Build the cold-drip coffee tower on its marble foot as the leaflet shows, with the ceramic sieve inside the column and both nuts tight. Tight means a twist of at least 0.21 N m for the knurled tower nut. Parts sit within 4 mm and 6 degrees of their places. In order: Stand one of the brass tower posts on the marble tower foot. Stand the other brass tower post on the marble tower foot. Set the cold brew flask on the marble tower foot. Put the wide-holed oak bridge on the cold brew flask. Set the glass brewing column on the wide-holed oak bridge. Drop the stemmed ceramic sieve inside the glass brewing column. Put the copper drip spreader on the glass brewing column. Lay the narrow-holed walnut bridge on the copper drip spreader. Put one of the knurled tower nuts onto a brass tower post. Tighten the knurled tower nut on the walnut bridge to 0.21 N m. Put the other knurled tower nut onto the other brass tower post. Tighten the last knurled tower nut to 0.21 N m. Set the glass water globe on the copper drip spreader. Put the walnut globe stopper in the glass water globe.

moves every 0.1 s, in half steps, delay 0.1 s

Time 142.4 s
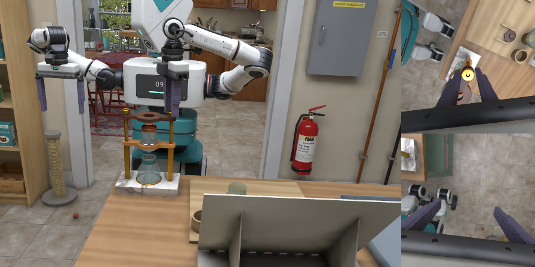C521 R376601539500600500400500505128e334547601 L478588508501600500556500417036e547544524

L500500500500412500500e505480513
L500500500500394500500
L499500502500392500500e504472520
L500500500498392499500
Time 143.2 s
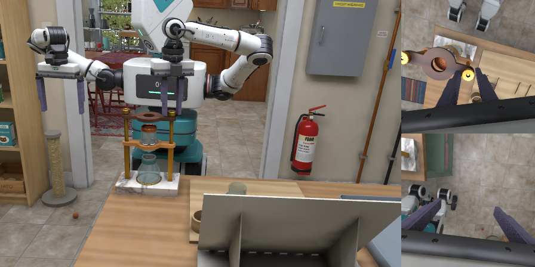C521 R376601539500600500400500505128e334547601 L478588508500600500581500559036e548533532

L499500502500400500500e494472522
L500500500501438498500
hold
L500500500500498500500
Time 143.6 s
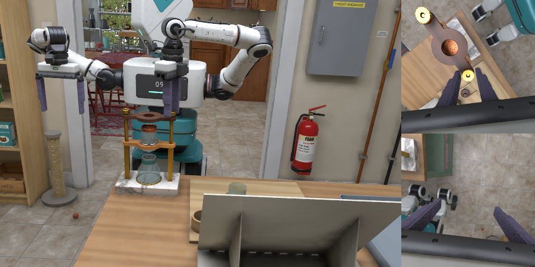C521 R376601539500600500400500505128e334547601 L478588508501600500544499590036e547530535

hold
L500500500500492500500
L500500500500454500500
L500500500500414500500e494476522
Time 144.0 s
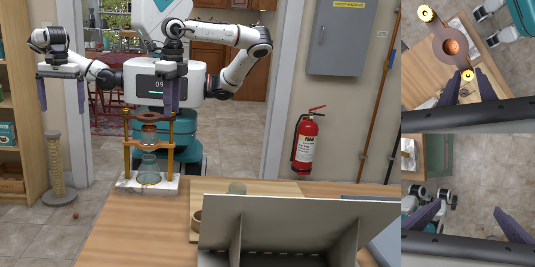C521 R376601539500600500400500505128e334547601 L478588508500600500537499593036e547529536

L500500500500396500500
L500498500498392499500e488468530
L500500500501390498500
L500500500500390500500
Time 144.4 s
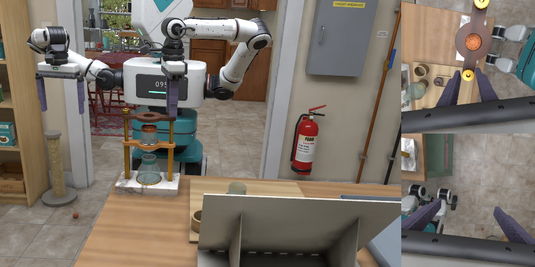C521 R376601539500600500400500505128e334547601 L478588508500600500460500592036e545524541

L500500500500392500500e498494508
L500500500500392500500e501502498
L500500500500392500500e501502498
L500500500500392500500e501502498
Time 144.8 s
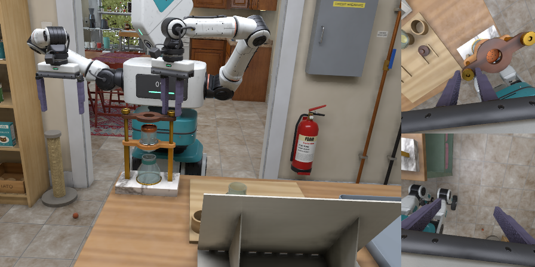C521 R376601539500600500400500505128e334547601 L478588508500600500405500531036e544521543

L500500500500392500500e501502498
L500500500501392498500e498500499
L500500500501390498500e498498499
L500500500498390499500e501502498
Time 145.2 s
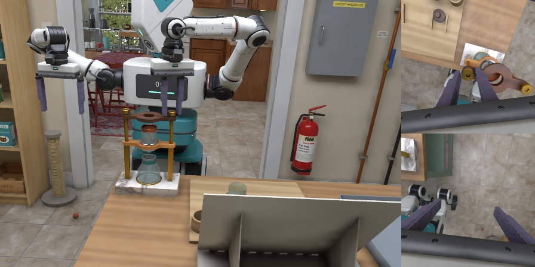C521 R376601539500600500400500505128e334547601 L478588508501600501413501451036e544521543

L500500500498392499500e503504499
L500500500500400500500
L500500500500438500500
L500500500500478500500
